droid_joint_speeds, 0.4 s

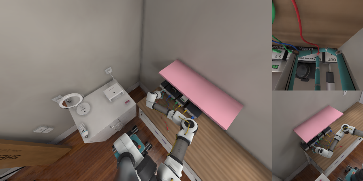R joints 93 -6 -115 92 37 -84 53, 672 202 798, 75 -5 -66, 35 88 33, 15, tips 0 -4 198, 10 5 200, -23 13 200. Torso joints 254. Base. Camera 129 47 1759, 30 35 -89, 76 -65 0

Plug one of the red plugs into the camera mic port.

[0.00, 0.00, 0.00, 0.00, 0.00, 0.00, 0.00, 1.00, 0.000, -0.017, 0.011, 0.000, 0.000, 0.000, 0.013, -0.009, 0.003, 0.000, 0.000, 0.000, 0.000]
